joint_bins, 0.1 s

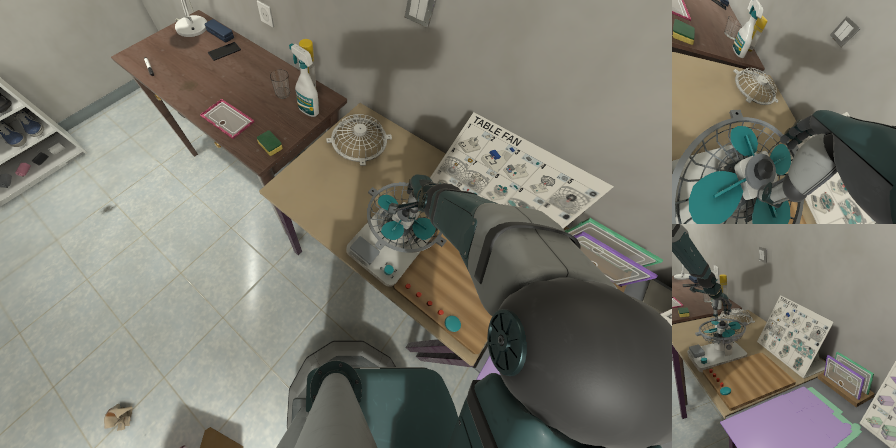R joints -80 37 103 3 0, 147 600 231, 0 0 -100, 17 99 0, 69, tips 15 5 124, 21 88 125, 4 89 125. Torso joints 715. Base. Head 90 65. Camera -60 234 884, 0 42 -91, 100 0 0

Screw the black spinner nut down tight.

128 129 127 129 125 172 128 132 128 128 124 128 128 124 128 128 128 128 128 128 128
